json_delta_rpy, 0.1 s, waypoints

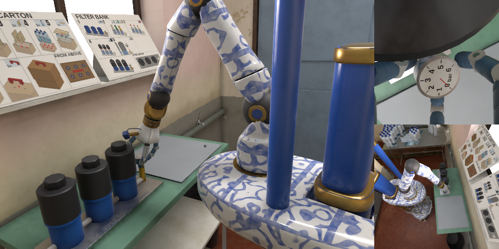R 474 122 104, 35 15 -93, 76 -62 19, 49, tips 0 -34 146, 28 16 147, -27 17 146. Base. Camera -276 679 541, 64 -70 -32, -75 -66 -5

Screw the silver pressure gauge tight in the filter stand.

{"arm": {"position": {"x": 0.2, "y": -0.7, "z": 1.8}, "rotation": {"roll": -0.3, "pitch": 0.2, "yaw": 9.5}, "grip": 0.36, "thumb": {"thumb_x": 0.0, "thumb_y": -1.9, "thumb_z": 0.0}, "index": {"index_x": 0.7, "index_y": 0.7, "index_z": 0.0}, "middle": {"middle_x": -0.1, "middle_y": -0.2, "middle_z": -0.1}}, "base": {"forward": 0.0, "left": 0.3, "turn_left": 0.0}}
